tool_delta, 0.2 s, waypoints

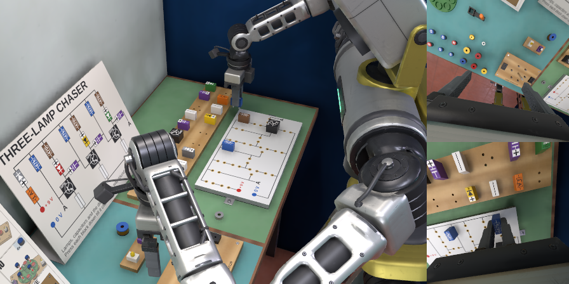R 76 858 1238, 0 100 0, 36 0 93, 15. L -87 697 565, 0 100 0, 12 0 99, 110. Base. Camera 1704, 0 64 77, 100 -1 0

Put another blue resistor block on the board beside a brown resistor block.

R479464501501500500485 L500500500
